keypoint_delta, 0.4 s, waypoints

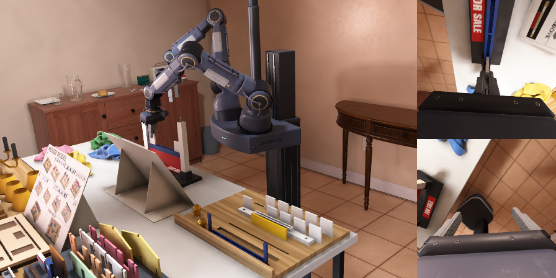R -219 440 2260, 0 100 0, 19 0 98, 110. L -311 553 1939, -15 97 18, -75 0 -66, 5. Base. Camera 737, -2 29 96, 100 7 0

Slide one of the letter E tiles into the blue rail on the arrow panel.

R500500500500500500500500500 L500508500504500502497500496 B500500500
